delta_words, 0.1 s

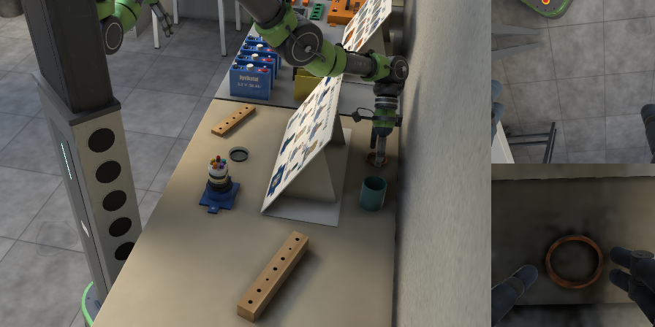R 365 927 1169, 1 100 1, 17 -1 99, 68, tips 0 -43 145, 12 42 147, -12 42 147. L -315 760 1623, 0 100 0, -91 0 42, 126, tips 0 75 145, 12 -74 147, -12 -74 147. Base. Camera 1802, 0 64 77, 100 0 0

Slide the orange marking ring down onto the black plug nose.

R down 10 tipaway 0 open 1t500500500i500500500m500500500 L right 0 B500500500
